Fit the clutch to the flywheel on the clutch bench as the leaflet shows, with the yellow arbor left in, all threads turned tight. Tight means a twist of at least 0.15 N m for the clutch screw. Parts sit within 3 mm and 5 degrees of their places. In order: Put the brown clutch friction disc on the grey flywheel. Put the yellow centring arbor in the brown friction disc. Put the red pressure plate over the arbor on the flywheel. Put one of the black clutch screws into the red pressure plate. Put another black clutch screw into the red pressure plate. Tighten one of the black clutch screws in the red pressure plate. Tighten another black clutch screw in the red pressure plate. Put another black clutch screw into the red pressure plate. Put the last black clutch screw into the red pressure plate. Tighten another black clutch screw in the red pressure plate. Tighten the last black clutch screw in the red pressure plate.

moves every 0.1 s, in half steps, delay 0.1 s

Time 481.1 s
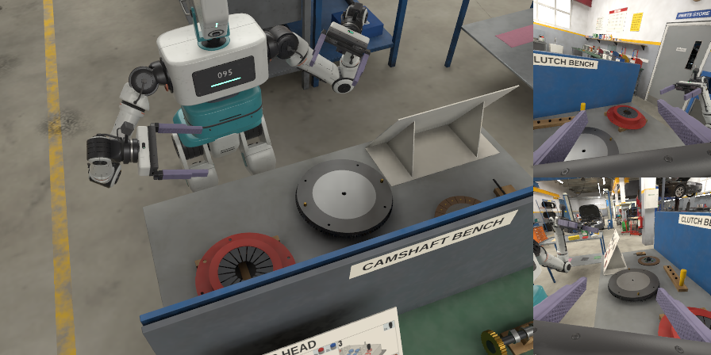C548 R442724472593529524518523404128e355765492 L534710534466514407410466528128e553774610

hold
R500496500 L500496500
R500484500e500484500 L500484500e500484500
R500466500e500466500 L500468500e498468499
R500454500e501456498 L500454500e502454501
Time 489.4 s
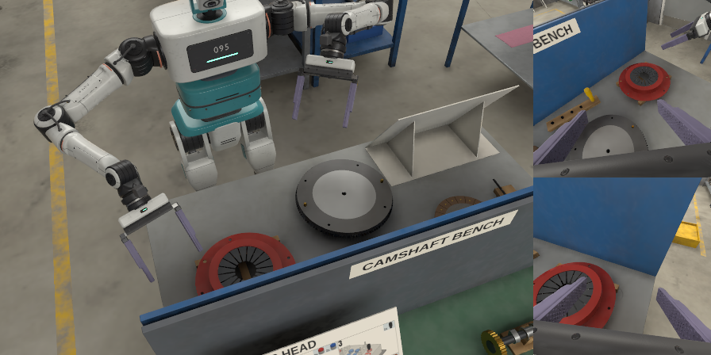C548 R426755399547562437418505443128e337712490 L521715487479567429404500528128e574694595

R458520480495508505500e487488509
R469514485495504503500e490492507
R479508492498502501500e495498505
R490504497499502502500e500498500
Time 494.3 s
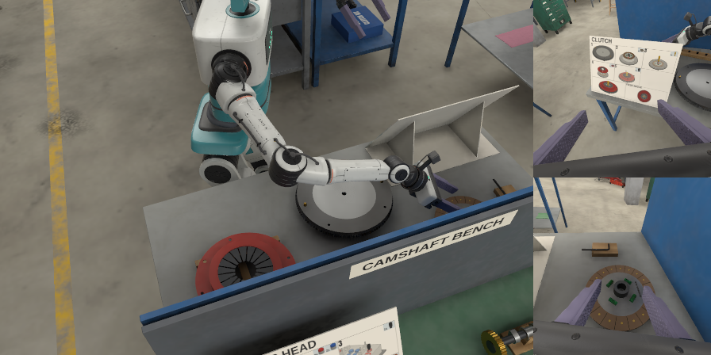C548 R625777462579561504504500400075e499717449 L575716602553567448430500428128e506694700

R517528499
R509514498
hold
hold
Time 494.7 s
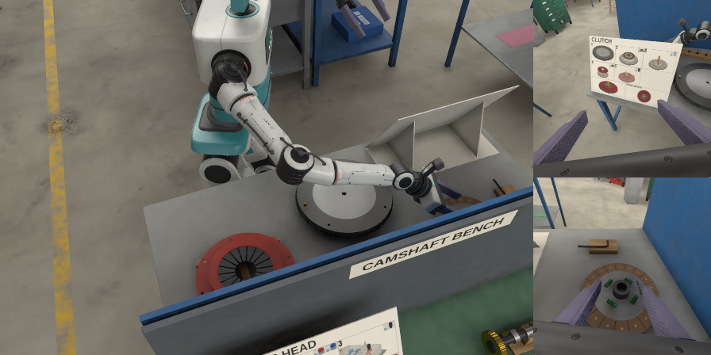C548 R629783462579561503504500400075e503720453 L575716602553567448430500429128e506694700

hold
R513514499
R525530501
R530542502
R534542499
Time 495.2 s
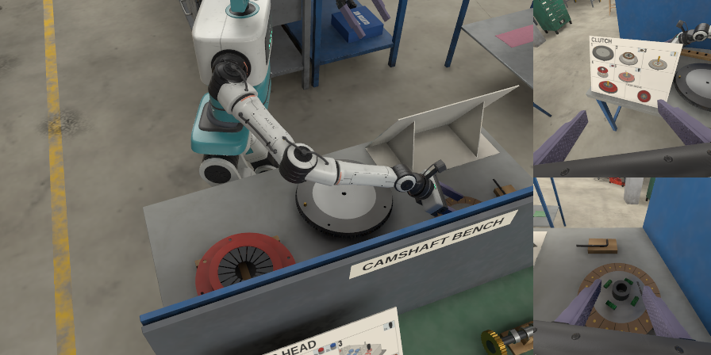C548 R631786462579561503504500400075e506722456 L575716602553567448430500429128e506694700

R532538499
R525530501
R515516500
R504506499
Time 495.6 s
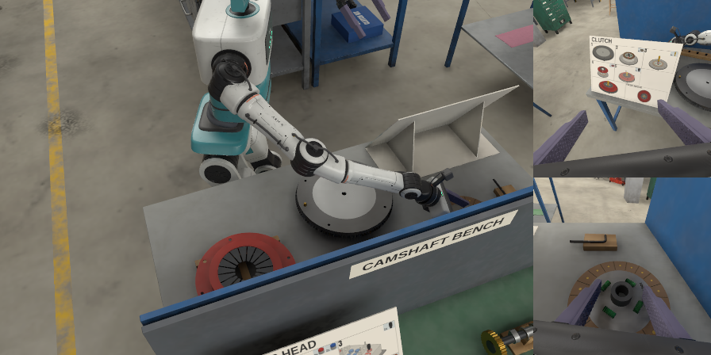C548 R638794462580561503504500400075e514727467 L575716602553567448430500428128e506694700

hold
R500500500500500500460
R500500500500500500460
R500500500500500500460
hold
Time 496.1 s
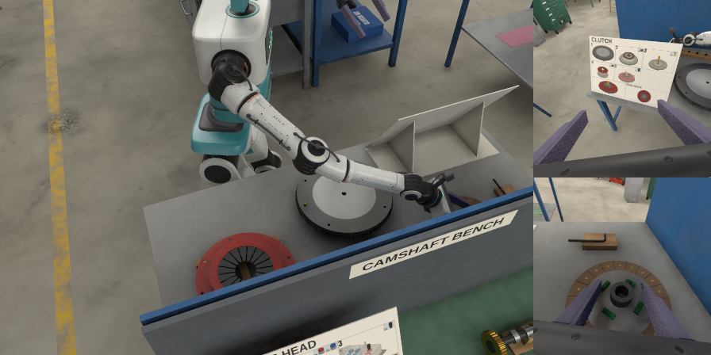C548 R638795462580561503504500400075e515728468 L575716602553567448430500429128e506694700

R500500500500500500460
R500500500500500500460
R500500500500500500490
R500500500500500500490
R500500500500500500490
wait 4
R500480500
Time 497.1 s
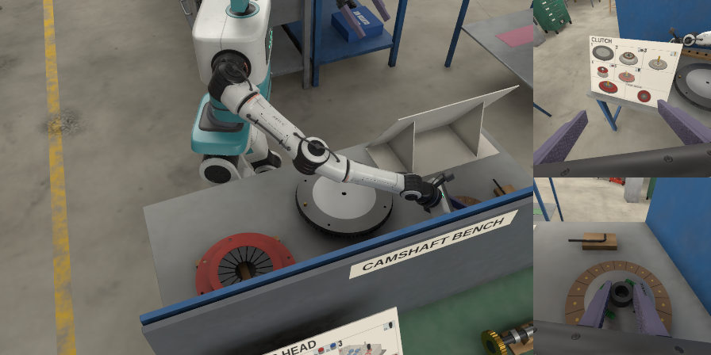C548 R638795462580561503504500400039e515728468 L575716602553567448430500429128e506694700

R496456499
R481426495501502496500
R457410490e448442421
R428422484501502498500e430448416
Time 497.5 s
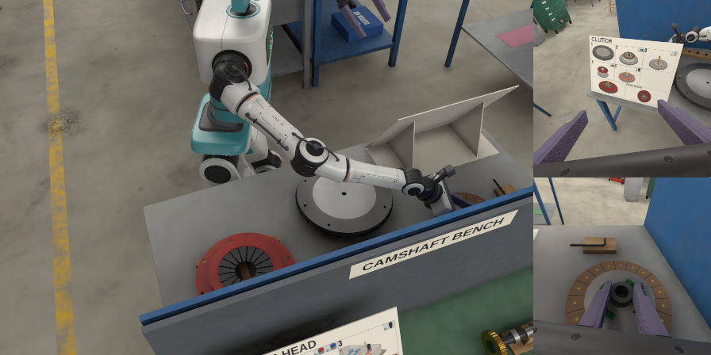C548 R636788462579561503503500400038e511722462 L576716602553567448430500429128e506694700

R412436481501502498500e412460421
R402446480501504498500e405468432
R404444481
R404444481501502496500
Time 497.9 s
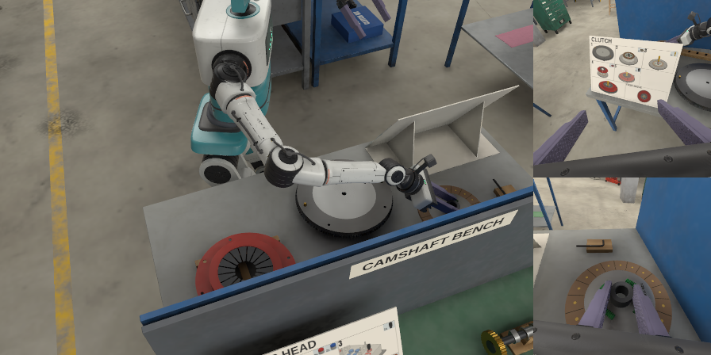C548 R618775458579561500501500400038e493713445 L576716602553567448430500429128e506695700

R404444479501502496500
R402444478499504498500
R402444478
R404444481501502498500
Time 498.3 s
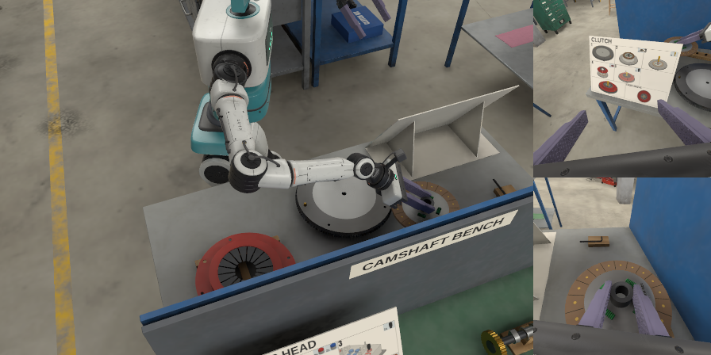C548 R596764453579561498498500400038e472706437 L576716602553567448430500429128e506695700

R406444480501504498500
R408448480
R416452480499502498500
R438460484
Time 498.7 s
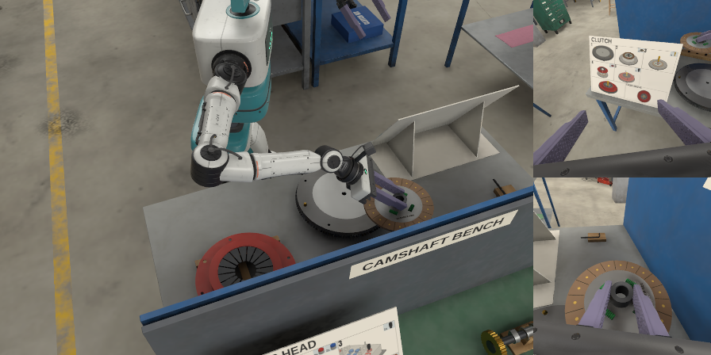C548 R575754449579561497495500400038e450697435 L576716602553567448430500429128e506695700

R459470490
R480482496
hold
hold
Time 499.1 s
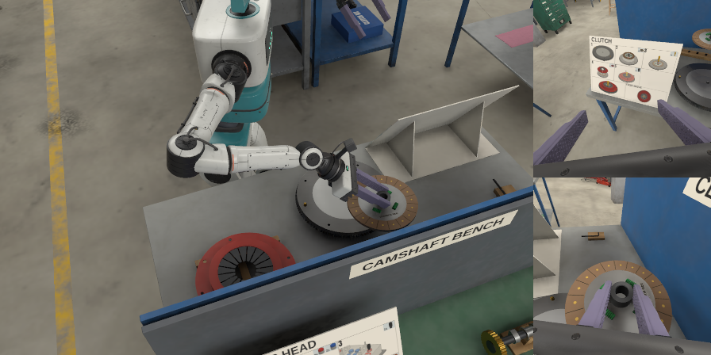C548 R565749447579561496495500400038e439692438 L576716602553567448430500429128e506695700

hold
hold
R500492500501502498500
B500500498
R498494501 B501500491
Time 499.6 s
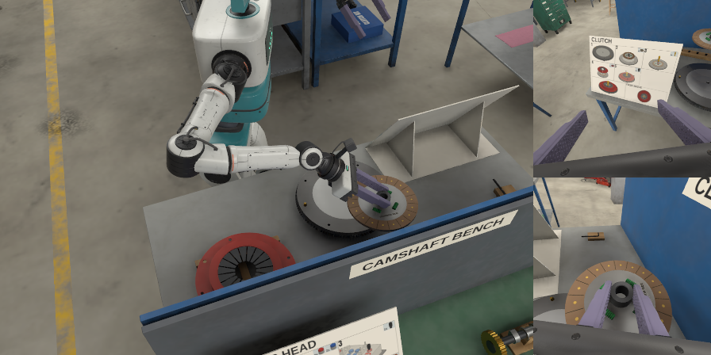C548 R565749447579561496494500400038e439692438 L576716602553567448430500429128e506695700

B503500481
B505500470
R498496499 L501500498 B506500461
B507500452
